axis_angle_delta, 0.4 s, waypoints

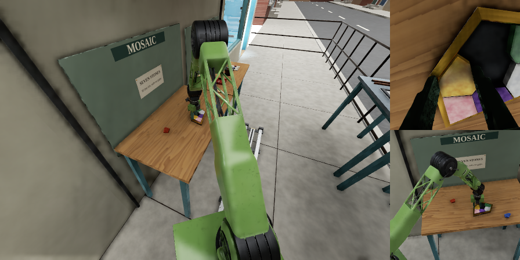R 907 -39 872, 0 0 -100, 70 -71 0, 45. Base. Head -14 44. Camera 20 175 1610, 70 -17 -70, -24 -97 0

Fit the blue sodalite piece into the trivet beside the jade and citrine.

position: 0.0 -0.1 0.0; gripper: 6.0
base: 0.0 0.0 0.0
head: -0.1 0.0
